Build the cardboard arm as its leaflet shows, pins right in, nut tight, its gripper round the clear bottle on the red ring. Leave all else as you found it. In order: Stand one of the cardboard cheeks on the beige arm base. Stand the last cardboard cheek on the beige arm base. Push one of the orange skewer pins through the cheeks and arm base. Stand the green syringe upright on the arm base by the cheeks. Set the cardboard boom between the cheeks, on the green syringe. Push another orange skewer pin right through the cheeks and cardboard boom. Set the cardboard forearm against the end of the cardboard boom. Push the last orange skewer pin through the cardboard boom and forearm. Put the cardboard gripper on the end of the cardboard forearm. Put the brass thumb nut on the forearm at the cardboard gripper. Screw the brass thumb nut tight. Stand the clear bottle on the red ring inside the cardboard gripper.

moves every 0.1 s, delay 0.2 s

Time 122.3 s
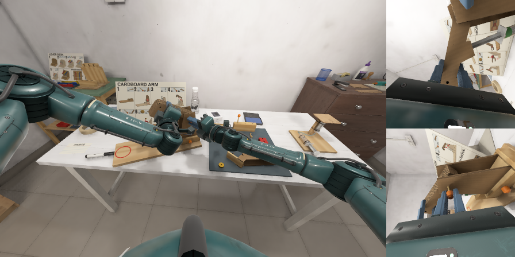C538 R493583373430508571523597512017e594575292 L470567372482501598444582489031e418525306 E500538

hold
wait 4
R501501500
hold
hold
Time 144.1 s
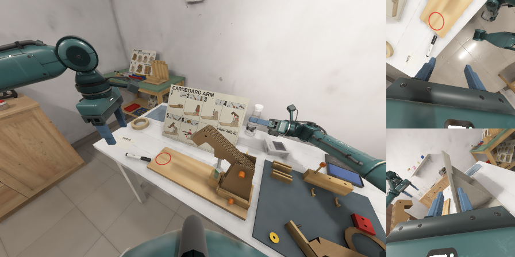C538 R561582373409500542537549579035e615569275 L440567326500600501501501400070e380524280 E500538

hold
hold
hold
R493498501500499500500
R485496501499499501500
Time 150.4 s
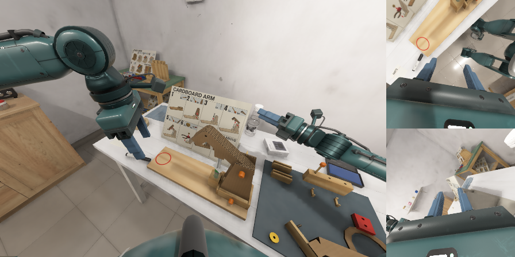C538 R561563357438495579551574544034e629560248 L467563309515599503510502401066e386520285 E500538

R497478500485512519500 L514498491500499497503
R496483500485512519500 L507499496
R494487500485512519500
R492492501484512518500 L500500500500500500496
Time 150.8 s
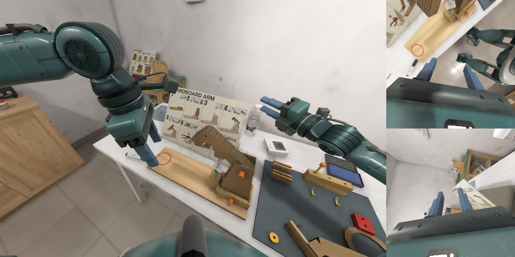C538 R560553357456500590533593516034e626569247 L476562303520598504512502401069e390517288 E500538

R490497501483512516504 L499500500
R489503501482512515500
R487506500481512515497
R486508500481512515500 L500500500
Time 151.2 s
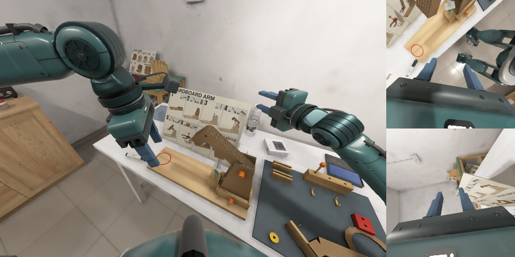C538 R556550357471513595506599488038e618581257 L476562303520598504512502401065e391517288 E500538

R486509499480512515500
R486510499480512514500
R486510499481511514500
R485509498481511514500
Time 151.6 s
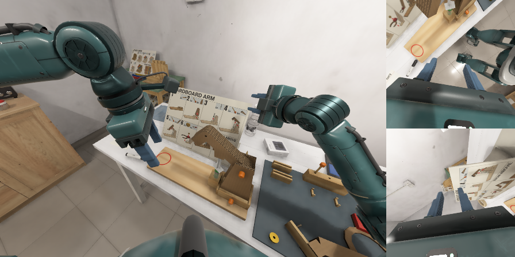C538 R550553357483536592478590461035e606585273 L476562303520598504512502401065e391517288 E500538

R485508498480512514500
R484508498480512515505
R484509497481511515500
R484509497481512515497e483488518
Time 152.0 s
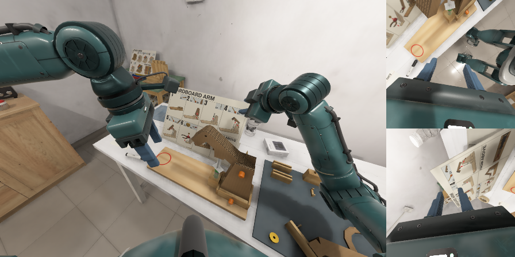C538 R543557356487558580452567444035e593584287 L476562303520598504512502401065e391517288 E500538

R484508497481512515500e493482515
R484508497481512515500e495482513
R484508497481512515500e494485511
R485506497482510513500e497486509
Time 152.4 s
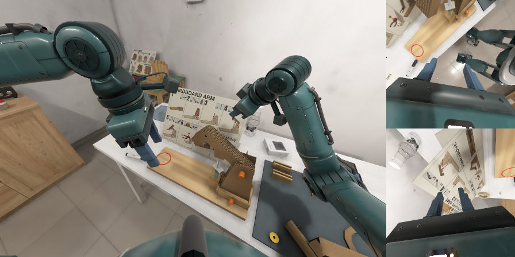C538 R536561355484576563429535439037e585580295 L476562303520598504512502401065e391517288 E500538

R487505497485509512500e501487506
R490504498489507509500e502491504
R494502499493504506500e501495502
R497501499497502503500e500498501
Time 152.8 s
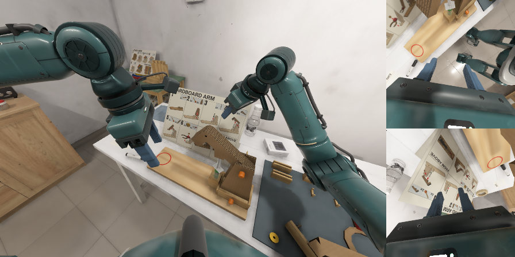C538 R530564353476586546416506446037e584573299 L476562303520598504512502401065e391517288 E500538

hold
hold
hold
hold
hold
